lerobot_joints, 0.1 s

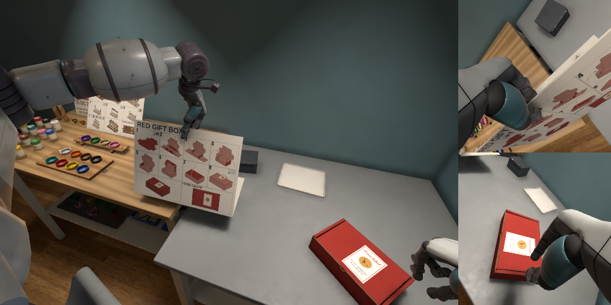R joints 27 31 -9 124 50 -94 -10, 561 -200 219, -1 -1 -100, 73 68 -1, 6, tips 21 40 153, 23 77 155, 9 55 93. L joints 111 76 -98 102 77 -96 34, 557 547 363, -54 14 -83, -82 -28 49, 0, tips 22 -54 152, 29 -72 154, 6 -72 153. Torso joints 555. Base. Head 35 36. Camera 118 50 751, 66 46 -59, 57 -82 0
{"right_j1.pos": 27.0, "right_j2.pos": 30.7, "right_j3.pos": -8.7, "right_j4.pos": 123.7, "right_j5.pos": 49.9, "right_j6.pos": -93.7, "right_j7.pos": -9.7, "right_grip.pos": 5, "right_thumb_x.pos": 21.2, "right_thumb_y.pos": 39.7, "right_thumb_z.pos": 153.0, "right_index_x.pos": 23.5, "right_index_y.pos": 76.5, "right_index_z.pos": 155.1, "right_middle_x.pos": 8.8, "right_middle_y.pos": 54.8, "right_middle_z.pos": 93.3, "left_j1.pos": 110.9, "left_j2.pos": 75.7, "left_j3.pos": -98.0, "left_j4.pos": 102.2, "left_j5.pos": 76.6, "left_j6.pos": -95.9, "left_j7.pos": 34.3, "left_grip.pos": 0, "left_thumb_x.pos": 21.9, "left_thumb_y.pos": -53.6, "left_thumb_z.pos": 151.6, "left_index_x.pos": 29.4, "left_index_y.pos": -71.7, "left_index_z.pos": 153.8, "left_middle_x.pos": 6.5, "left_middle_y.pos": -71.8, "left_middle_z.pos": 153.2, "t1.pos": 555.4, "forward.pos": 0.0, "left.pos": 0.0, "turn_left.pos": 0.0, "pan.pos": 35.0, "tilt.pos": 36.0}

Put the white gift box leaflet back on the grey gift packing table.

{"right_j1.pos": 26.7, "right_j2.pos": 30.7, "right_j3.pos": -8.7, "right_j4.pos": 123.5, "right_j5.pos": 49.9, "right_j6.pos": -93.5, "right_j7.pos": -9.8, "right_grip.pos": 5, "right_thumb_x.pos": 21.2, "right_thumb_y.pos": 40.1, "right_thumb_z.pos": 153.6, "right_index_x.pos": 23.3, "right_index_y.pos": 76.6, "right_index_z.pos": 154.5, "right_middle_x.pos": 8.8, "right_middle_y.pos": 54.8, "right_middle_z.pos": 93.4, "left_j1.pos": 110.1, "left_j2.pos": 71.7, "left_j3.pos": -97.6, "left_j4.pos": 104.7, "left_j5.pos": 77.9, "left_j6.pos": -97.2, "left_j7.pos": 39.8, "left_grip.pos": 0, "left_thumb_x.pos": 23.9, "left_thumb_y.pos": -72.9, "left_thumb_z.pos": 143.5, "left_index_x.pos": 29.1, "left_index_y.pos": -57.1, "left_index_z.pos": 148.0, "left_middle_x.pos": 6.7, "left_middle_y.pos": -65.9, "left_middle_z.pos": 150.6, "t1.pos": 556.7, "forward.pos": -0.1, "left.pos": -0.1, "turn_left.pos": 0.0, "pan.pos": 34.9, "tilt.pos": 36.0}
